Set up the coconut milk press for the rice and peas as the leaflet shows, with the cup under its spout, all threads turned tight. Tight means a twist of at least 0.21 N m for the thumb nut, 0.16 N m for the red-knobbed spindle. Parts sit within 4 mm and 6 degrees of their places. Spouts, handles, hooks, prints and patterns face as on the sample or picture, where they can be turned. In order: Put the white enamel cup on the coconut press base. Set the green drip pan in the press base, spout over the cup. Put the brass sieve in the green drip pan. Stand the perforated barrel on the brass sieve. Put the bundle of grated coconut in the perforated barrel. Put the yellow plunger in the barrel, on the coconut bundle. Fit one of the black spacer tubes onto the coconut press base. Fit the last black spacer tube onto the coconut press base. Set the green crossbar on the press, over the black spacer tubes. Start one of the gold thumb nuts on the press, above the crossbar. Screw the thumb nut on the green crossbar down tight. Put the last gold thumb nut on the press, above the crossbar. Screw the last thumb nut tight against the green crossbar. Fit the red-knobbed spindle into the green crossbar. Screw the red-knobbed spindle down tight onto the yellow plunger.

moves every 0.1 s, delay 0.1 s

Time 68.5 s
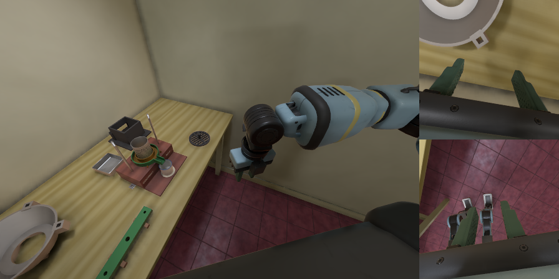C545 R526598307500600501596500528036e601529302 L321604254500600500460500408075e356541185 E488545

B494505501
B483512504
B472519507
B464525509
B459529509
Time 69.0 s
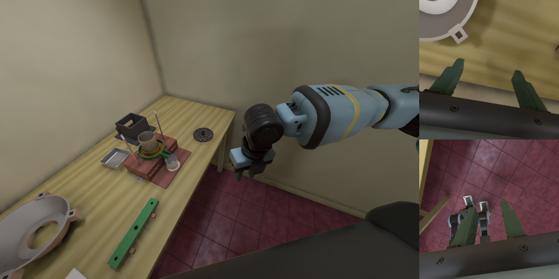C545 R526598307499600501596500528036e602528303 L321604254500600499460499408075e357541188 E488545

B458530509
B462527509
B469521508
B479515505
B491507502
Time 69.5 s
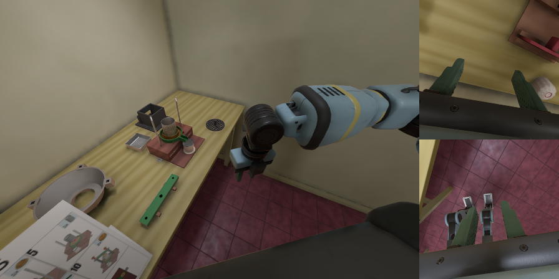C544 R526598307500600501596500528036e603529304 L321604254500600500460500408075e357541188 E488545

hold
hold
hold
hold
hold
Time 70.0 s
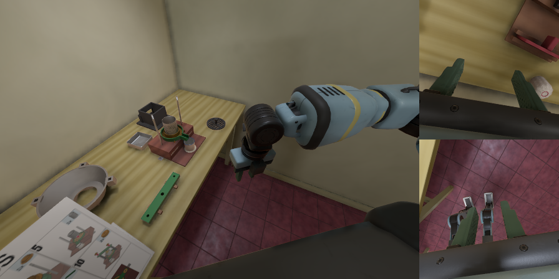C545 R526598307499600501596500528036e601528302 L321604254500600500460500408075e356541185 E488545

hold
hold
L499493498500493500500
L497488495500484500500
L496488493500473500500
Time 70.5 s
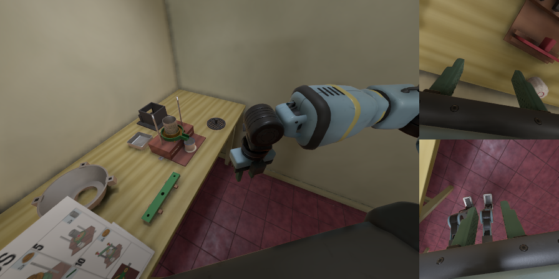C545 R526598307500600501596500528036e601528302 L321602253500600500467500406075e356541185 E488545

L494491491500464500500
L493494489500459500500
L492497488500456500500
L492499488500455500500
L492499489500455500500e500502495
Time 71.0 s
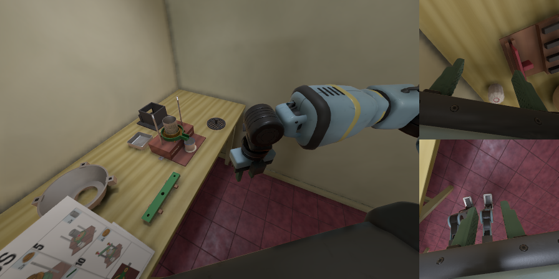C545 R526598307500600501596500528036e601529302 L317599247500600500539500408075e357540182 E488545

L492499490500455500500e501503495
L491499489500454500500e501502496
L491499488500454500500e501501496
L491499489500455500503e500501497
L491499490500455500500
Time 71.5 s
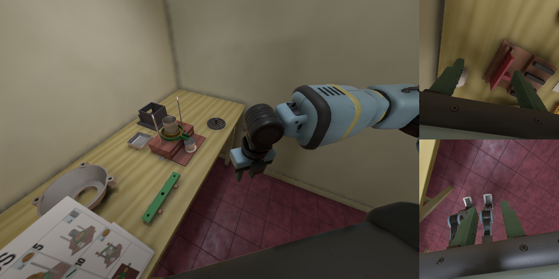C545 R526598307500600501596500528036e601528302 L312598241500600500596500471075e358541179 E488545

L491499490500455500500
L490499490500455500500
L490499490500454500500
L490499490500454500500e499502499
L490499491500455500500e499503501
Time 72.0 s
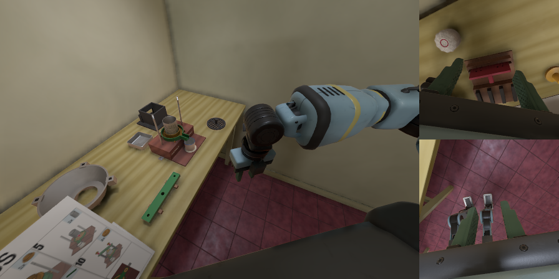C545 R526598307499600501596500528036e601528302 L307597236500600500584500555078e358540178 E488545

L490499491500455500500e500501500
L489499491499454500500e499500502
L489499491500455500500
L489499492500455500500
L489501491500454500500
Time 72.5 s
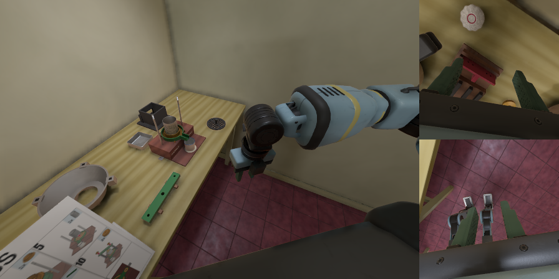C545 R526598307499600501596500528036e601529302 L301597231500600500512500599078e358541179 E488545

L489505492500455500500
L488509492500455500500
L488512493499456500500e497502507
L488514493499456500500e497503508
L489514493500456500500e498502508
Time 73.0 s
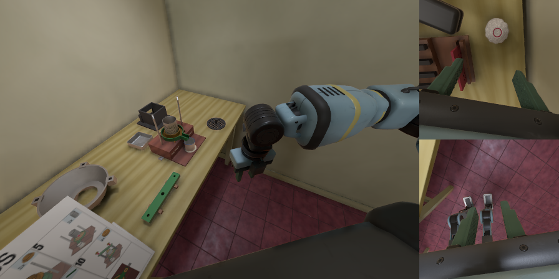C545 R526598307500600501596500528036e601528302 L294601226500600500433500574078e357540181 E488545

L488515493500456500500e498500510
L488517493500457500500e497501512
L489520495500461501500
L491522495500466501500
L493521496500476500500
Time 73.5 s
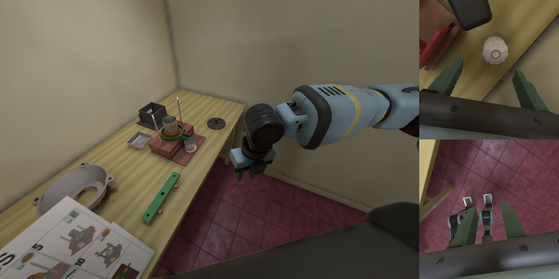C545 R526598307500600501596500528036e601528302 L288611223500600500400500504078e356541187 E488545

L495518497500486500500
L497510499500493500500
hold
hold
hold
L500500500
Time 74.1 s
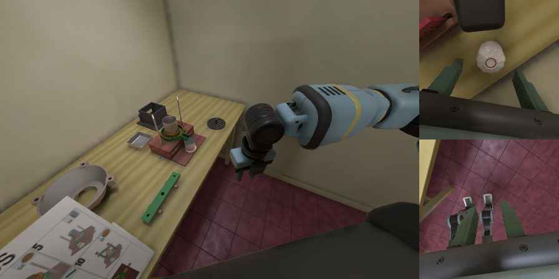C545 R526598307500600501596500528036e601528302 L286617222500600500401500484078e355542192 E488545

L500502500500501500497
L499511500
L498519499
L498521500500500500497
L498518500
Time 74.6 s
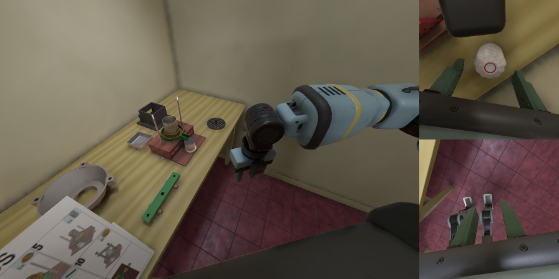C545 R526598307500600501596500528036e601528302 L286623222500600500401500484071e355544195 E488545

L499511500500500500497
hold
L500500500500500500497
hold
L500500500500500500497
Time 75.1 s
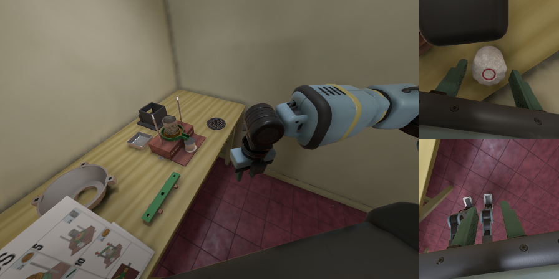C545 R526598307500600501596500528036e601528302 L286627222500600500401500484066e355546199 E488545

hold
L500500500500500501497
hold
L500500500500500500497
L500500500
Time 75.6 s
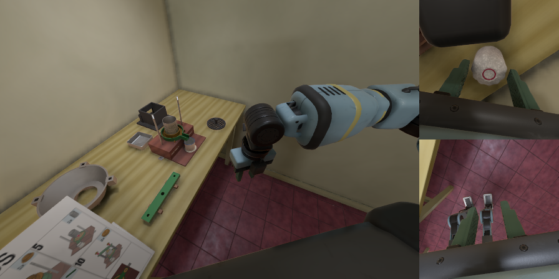C545 R526598307500600501596500528036e601528302 L286627222499600500401499484056e355545198 E488545

L500500500500500500497
hold
L500500500500500500497
L500500500
L500500500500500500497
